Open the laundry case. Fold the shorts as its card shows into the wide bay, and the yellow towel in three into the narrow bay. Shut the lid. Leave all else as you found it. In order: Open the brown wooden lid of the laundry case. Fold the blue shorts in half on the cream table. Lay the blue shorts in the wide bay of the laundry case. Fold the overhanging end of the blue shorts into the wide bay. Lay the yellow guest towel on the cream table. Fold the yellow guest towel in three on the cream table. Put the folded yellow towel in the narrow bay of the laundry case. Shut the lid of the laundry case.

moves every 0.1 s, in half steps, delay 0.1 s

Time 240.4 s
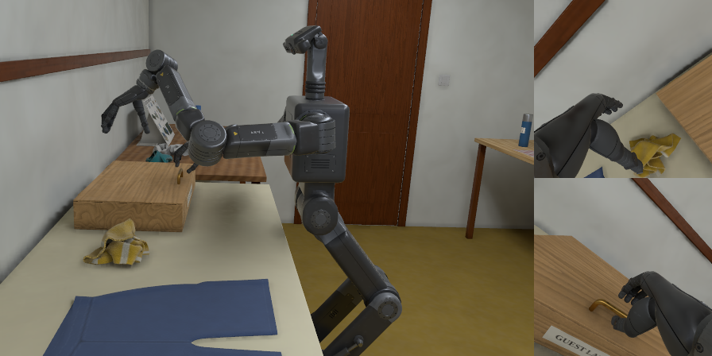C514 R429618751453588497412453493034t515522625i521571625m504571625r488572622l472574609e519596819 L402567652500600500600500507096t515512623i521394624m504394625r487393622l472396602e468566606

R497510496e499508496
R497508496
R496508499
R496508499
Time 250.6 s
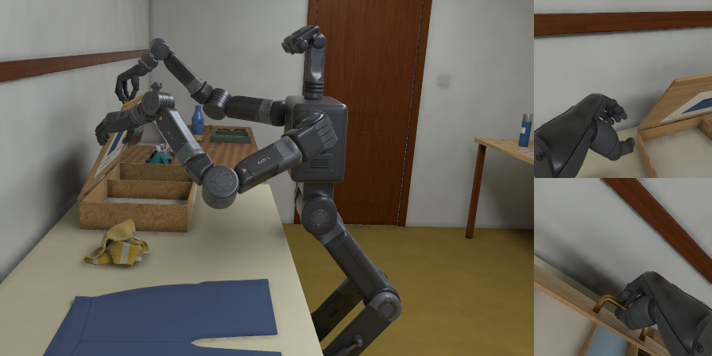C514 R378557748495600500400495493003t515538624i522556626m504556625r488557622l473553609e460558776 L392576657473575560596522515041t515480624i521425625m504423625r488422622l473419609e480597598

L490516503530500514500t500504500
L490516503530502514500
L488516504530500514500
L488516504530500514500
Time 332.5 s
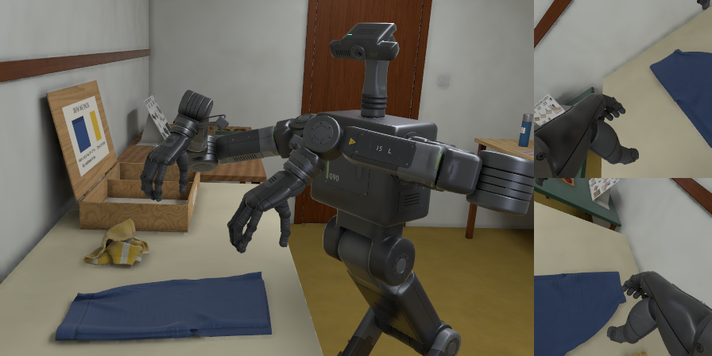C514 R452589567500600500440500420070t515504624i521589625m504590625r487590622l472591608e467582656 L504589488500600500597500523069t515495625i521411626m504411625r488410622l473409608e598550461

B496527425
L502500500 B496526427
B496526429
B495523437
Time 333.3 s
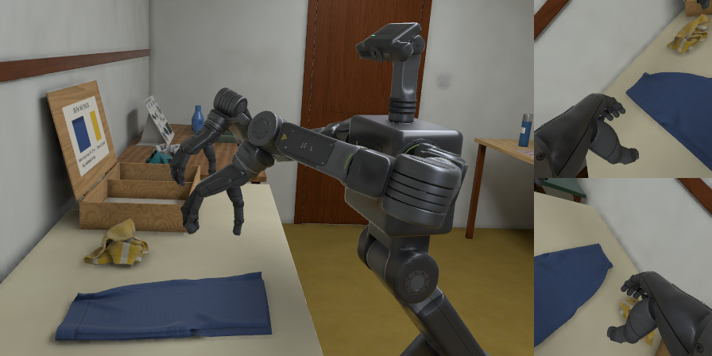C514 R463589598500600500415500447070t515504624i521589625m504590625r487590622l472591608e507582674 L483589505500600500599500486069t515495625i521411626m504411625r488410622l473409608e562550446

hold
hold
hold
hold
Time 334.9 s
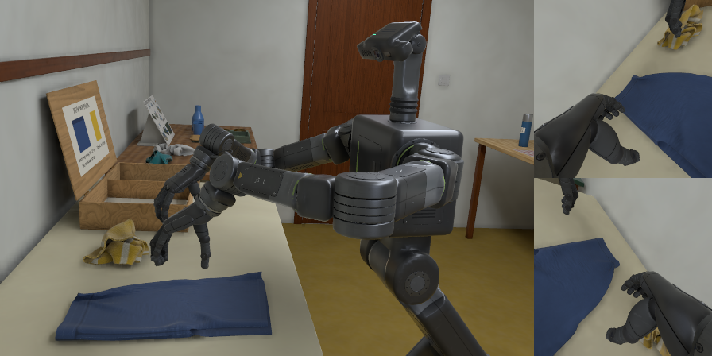C514 R453615583500600501415501448075t515502624i521592625m504592625r487593622l472594607e506595661 L465615516500600500598500478076t515498625i522408626m504408625r488408622l472406607e544561456

R477560461 L463560523500504502500
R478560459500498502500 L463562525500504502500
R479560461 L463560523500504500500
R479560463 L463560523500504500500
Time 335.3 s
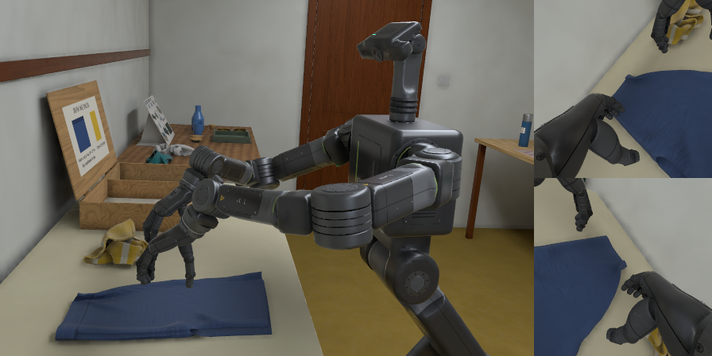C514 R448628574500600500415501447075t515502624i521592625m504592625r487593622l472594607e505600653 L457628521500600500597500475076t515498625i522408626m504408625r488408622l472406607e537568462

R482564470 L470562518500504502500e472530534
R487568480 L480568515e481532527
R497570490 L491570507e491536519
R502566498 L501568504e494536517
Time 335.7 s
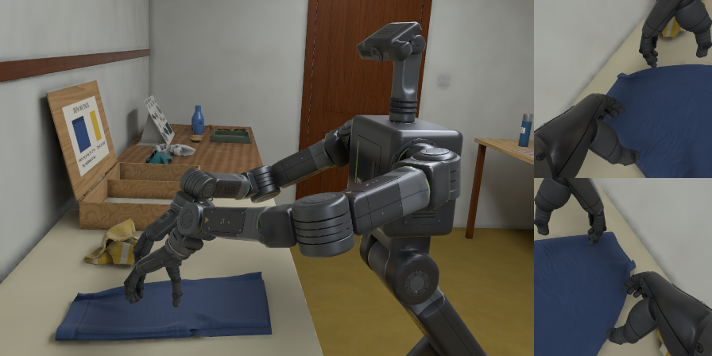C514 R444643569500600501415501447075t515502624i521592625m504592625r487593622l472594607e507606648 L451643524500600500596500473076t515498625i522408626m504408625r488408622l472406607e532575468

R502542500 L504542499e497524510
hold
R502500500
hold
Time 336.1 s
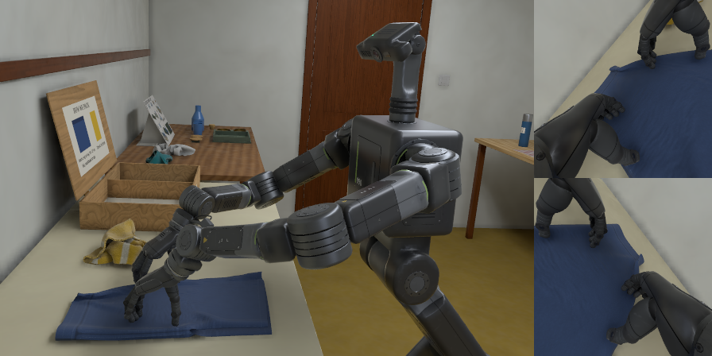C514 R444650568500600500415500447075t515502624i521592625m504592625r487593622l472594607e508608647 L451650524500600500596500473076t515498625i522408626m504408625r488408622l472406607e532578469

R502498502
L500498502
hold
R500496502
hold
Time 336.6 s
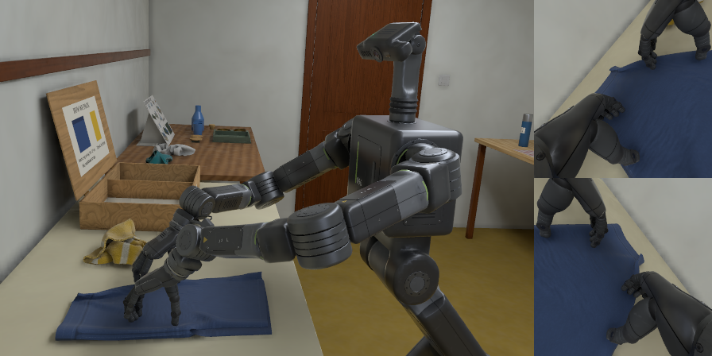C514 R444650568500600500415500447075t515502624i521592625m504592625r487593622l472594607e508608647 L450650524500600500596500473076t515498625i522408626m504408625r488408622l472406607e532578469

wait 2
L502500500
R502502502 L502502500
R502504502 L502504500
R502506502 L502504502
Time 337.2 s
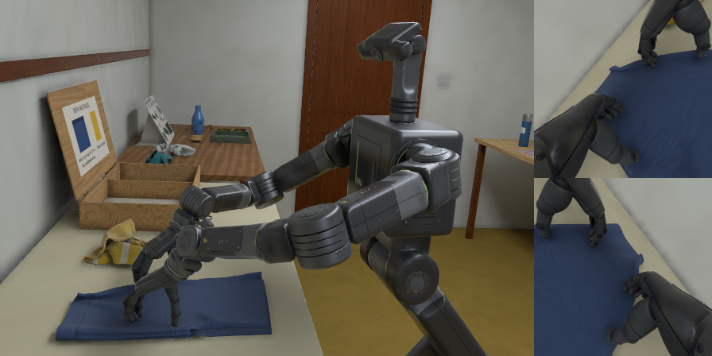C514 R444651569500600500415500447075t515502624i521592625m504592625r487593622l472594607e508608647 L450651524500600500596500473076t515498625i522408626m504408625r488408622l472406607e532578470

R502504500 L502504502
R502506500 L502504500
R502504500 L502506500t500497500m500501500r500504500l500504502
R502504500 L502506500t501490500i499504500m500503499
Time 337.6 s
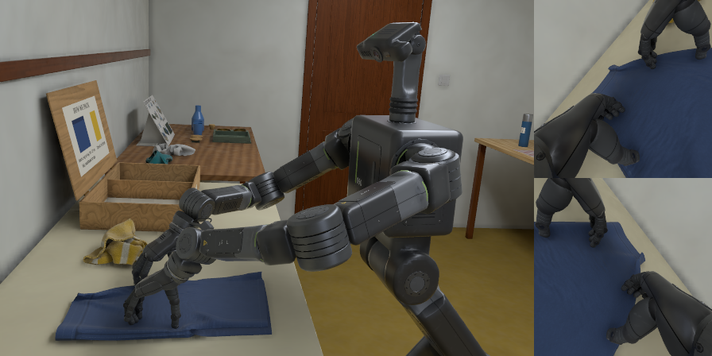C514 R444652569500600500415500447075t515502624i521592625m504592625r487593622l472594607e509608647 L450652524500600500596500473075t515498625i522408626m504408625r488408622l472406608e532579470

R502504500 L502504500t501484500i499507500m500505499
R502506500 L502506500t501487500i499507500m500505500r500503500l500502500
R502506500 Lt500493500m500505501r500505500l500503500
R502508500 Li500504500m500505501r500507500l500505500
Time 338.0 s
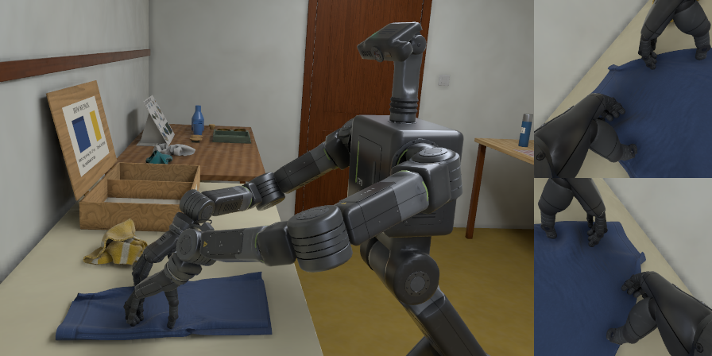C514 R444653568499600500415500447076t515501624i521592625m503592625r487593622l472594607e509609647 L450653525500600500596501473060t515488625i521413626m504412625r488413622l473414610e532580470

Rm501500501 Lt500499500l499503499
R502506502i500501500 Lm500504500r500504500l499501498
Lt500500499
Lr500502500
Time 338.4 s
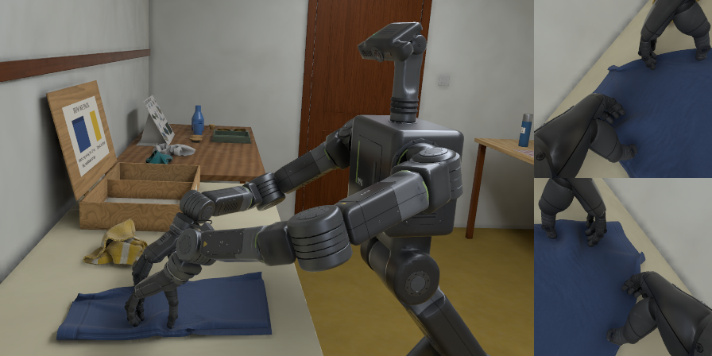C514 R444653568499600500415499447076t515501624i521592625m504592625r487593622l472594607e509609647 L450653525499600501596501473059t515489625i521415626m504414625r488419622l473419609e532580470

Rt500500501 L504506499t500500499
Lm500503500r500502500l500501500
Rt500501501
Lt500500501
Rt500499500i500499500r500499500l500499501
Rt500506500i500495500m500498500r500494500l500494502 Lt500496501i500503500m500504500
Rt501522500i500487501m500494500 Lt501483498i500509499m500507499
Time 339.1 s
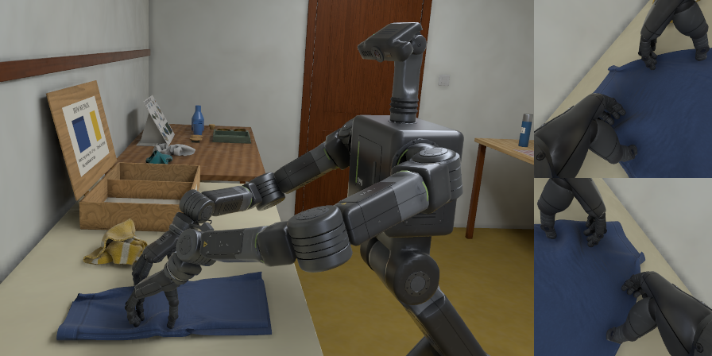C514 R444653568499600500415499447075t515501625i521591625m504591625r487591622l472592608e509609647 L450653525499600501596501473059t515489625i521415626m504415625r488421622l473419609e532580470

Rt502538496i499479500m500489499r500495500 Lt502467493i500518498m500511498
Rt503544491i499476498m500486499r500496500l500496500 Lt504457486i500524495m500515497r500502500l500503500
Rt504539486i500475494m500482497r500492500l500492500 Lt504464486i500523495m500516497r500507500l500508500
R501506504t503527487i500474493m500479497r500488500l500488500 L504504497t503478490i499519495m500515498r500511500l500511500
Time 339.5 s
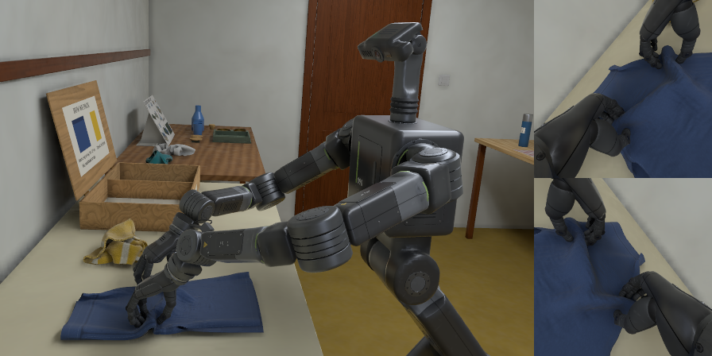C514 R444653568499600500415499447013t517545618i521569624m504576624r487584622l472584609e509609646 L450653525499600501596501473006t518452616i521433623m504430623r488424622l473422609e532580470

Rt502515492i499479493m500482497r500484500l500485500 Lt501487495i499518496m500512499r500511500l500510500
R503504506t501512495i499480494m500487498r500484500l500485500 L505506495t501486494i499519495m500511498r500509500l500508500
R503506508t501515493i499479494m501488498r500487500l500488500 Lt502484492i499520494m500512497r500507500l500507500
Rt501516492i499478493r500492500l500492500 Lt502482490i499520493m500513496r500505500l500506500
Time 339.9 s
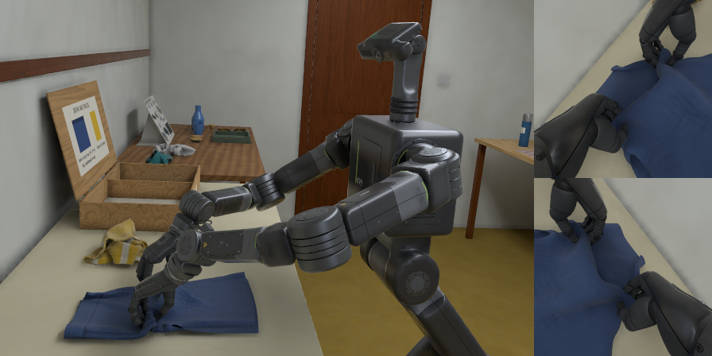C514 R444653568499600499416499446003t519547617i521565624m504565624r487565622l472566610e509609646 L450653525499600501596501473002t517452617i521435624m504435624r488436622l473434609e532580470

R501508508t501518490i499477492m500488496r500494500l500495500 Lt502481490i499521493r500504499
Rt501519490i499476492m500487496r501495500l500496500 Li499522492m501513496r500504499l500503500
R503510508t501520489i499476491l500497500 Lt502480489
Rt500521489i497475491m501486496r500496499l500497500 Lt502479488i498523491m501514495r500503500l500502500
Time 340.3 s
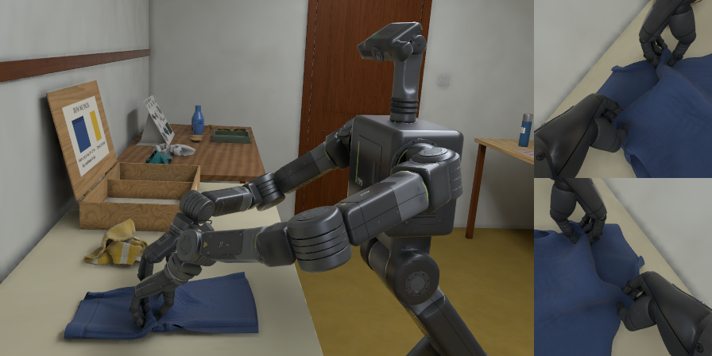C514 R444653568499600499416499447002t520546619i524563625m504563625r488560622l472560610e509609647 L450653525499600501596502472001t518452618i522436625m504436625r488440621l473439609e532580470

R503510506t500523488i496475490m500486495r500495499l500497500 Lr500503500l500502500
Rt500523487l500497500
Rt501524486i499473489m500486494r500496500l500497500 L505508493t503478488i501524491
hold
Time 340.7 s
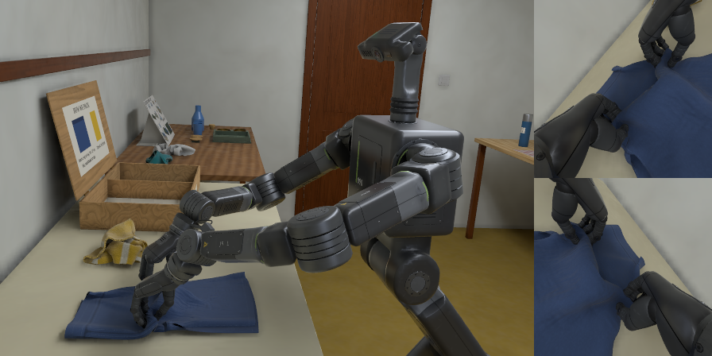C514 R444653567499600499416499446001t519546619i520563626m503561625r487557622l472557610e509609646 L450653525499600501596502472001t517452618i520436625m504437625r487442622l473441609e532580470

R501508510 Lt503478487m501514495l500501500
Rt499526485m501486494r500497499l501499500 Lt502477487r500502500
L505506495m500514495l500502500
Ri493474489l500499500 Lt501477486i497525490r500502500
R504508503t498527485 Lt501476486m500515494
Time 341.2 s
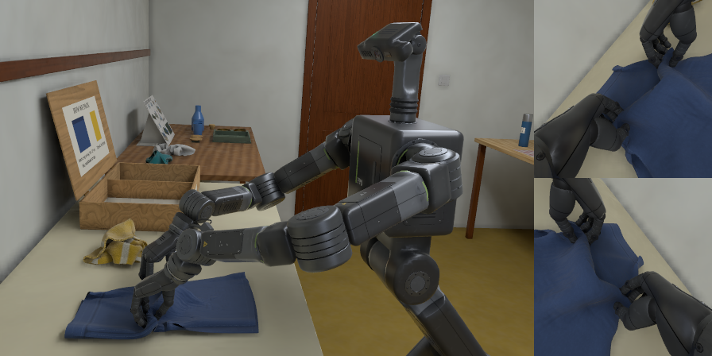C514 R444653568499600499415499447001t523545620i526562626m503559625r487554622l473555610e509609647 L450652525499600501596501473000t519452619i524436626m504438626r487443622l473442609e532580470

Rr501498500l500499500
Ri495472488m502487494 Lr500502500l500501500
R503508506t498527484i495472488l500499500 Lm500515494
hold
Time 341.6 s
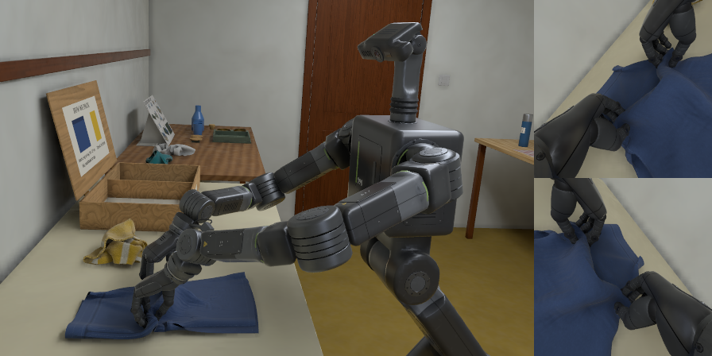C514 R444652568499600499416499446000t521545620i521563626m503558625r488552622l472554610e509609647 L450652525499600501596501473000t519452619i525437626m504438626r487444622l473443609e532580470

Rt499527484 Lt501475485
Li494525490
Lr500502499
Ll500501500
hold
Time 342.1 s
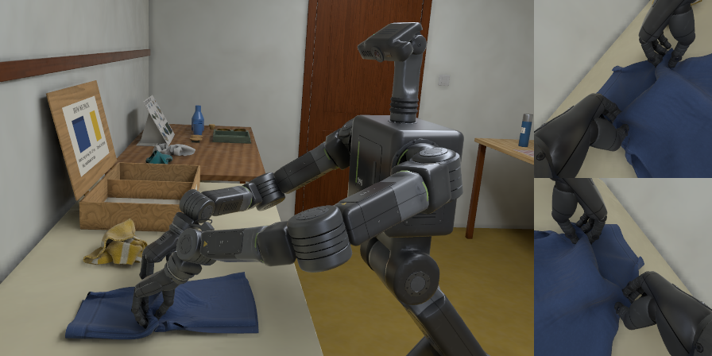C514 R444652568499600499416499446000t521545620i521563626m503558625r488552622l472554610e509609647 L450652525499600501596501472000t517452619i515436626m503439626r487445622l473444609e532580470

Li505527490m501515494
hold
Lt504474485
Li505527489m502515493r500501500l500501500
Lt504473484r500502500
hold
R501502508 L505504491
R501492508 L505494491
R501484506 L505486491
